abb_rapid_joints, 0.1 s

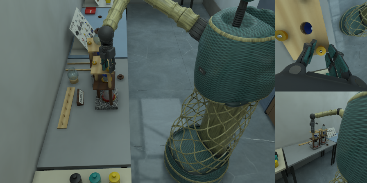R joints 125 57 54 115 -75 -77 -164, 661 -299 1095, 0 0 -100, -57 82 0, 39. Torso joints 714. Base. Camera 993 786 1972, -32 -65 -69, -91 42 2
MoveAbsJ [125.2,56.7,53.8,115.0,-75.2,-77.5,-164.4], vmax, fine, tool0;
g_MoveTo 39.0;
Set_torso [714.5];
Set_base [0.0,0.0,0.0];

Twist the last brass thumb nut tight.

MoveAbsJ [125.2,56.8,53.8,115.0,-75.2,-77.4,-164.0], vmax, fine, tool0;
g_MoveTo 0.0;
